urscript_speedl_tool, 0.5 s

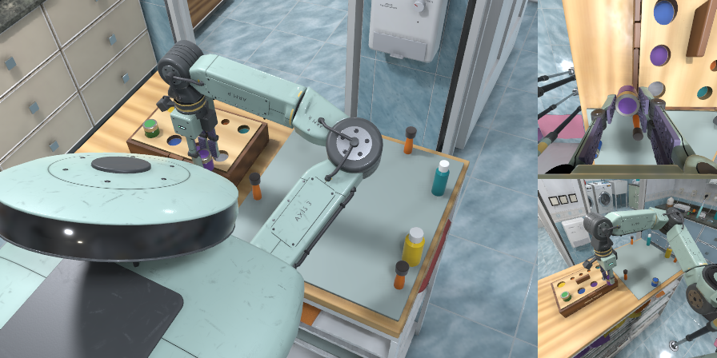R -212 869 836, 0 100 -1, 47 1 89, 35. Base. Camera 997, -6 75 66, 100 8 0

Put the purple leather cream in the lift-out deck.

speedl(in_tool([0.117, 0.101, 0.001, 0.00, 0.00, 0.00]), a=5)
rq_move(255)
set_base([0.000, 0.000, 0.000])
